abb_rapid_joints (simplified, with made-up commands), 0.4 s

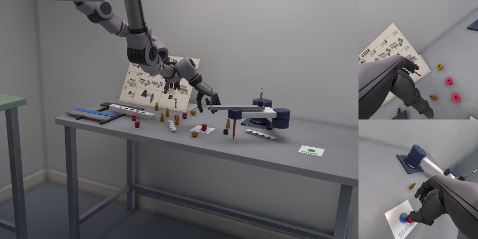R joints 17 -3 55 -42 -59 79, 529 -325 91, 0 0 -100, 50 -87 0, 37, tips 15 21 124, 23 72 125, 5 73 126, -11 40 66, -27 38 60. L joints 49 -23 15 139 35 -139, 615 -92 142, 0 0 -100, -100 0 0, 96, tips 15 12 123, 26 -105 124, 5 -106 125, -16 -106 122, -40 -102 103. Torso joints 634. Base. Camera -1121 -1014 564, 86 43 -28, 46 -89 3
T_ROB_R: MoveAbsJ [16.6,-3.2,55.0,-41.6,-58.7,78.6], v10, fine, tool0;
T_ROB_R: g_MoveTo 36.5;
T_ROB_R: Set_thumb [14.7,21.1,124.0];
T_ROB_R: Set_index [22.8,72.3,125.2];
T_ROB_R: Set_middle [5.0,73.0,125.6];
T_ROB_R: Set_ring [-11.3,40.2,66.1];
T_ROB_R: Set_little [-27.1,38.0,59.5];
T_ROB_L: MoveAbsJ [48.7,-22.8,14.9,138.5,34.9,-139.2], v10, fine, tool0;
T_ROB_L: g_MoveTo 96.0;
T_ROB_L: Set_thumb [15.0,12.0,123.1];
T_ROB_L: Set_index [25.9,-105.4,124.4];
T_ROB_L: Set_middle [5.0,-106.2,125.3];
T_ROB_L: Set_ring [-16.1,-106.3,121.7];
T_ROB_L: Set_little [-39.7,-102.0,103.2];
Set_torso [633.9];
Set_base [0.0,0.0,0.0];

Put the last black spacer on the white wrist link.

T_ROB_R: g_MoveTo 36.3;
T_ROB_R: Set_thumb [14.6,20.9,124.0];
T_ROB_R: Set_index [22.7,72.2,125.2];
T_ROB_R: Set_ring [-11.3,40.2,66.2];
T_ROB_R: Set_little [-27.4,37.9,59.6];
T_ROB_L: MoveAbsJ [48.8,-22.8,14.8,138.5,34.9,-139.1], v30, fine, tool0;
Set_base [-1.6,-9.7,-0.1];
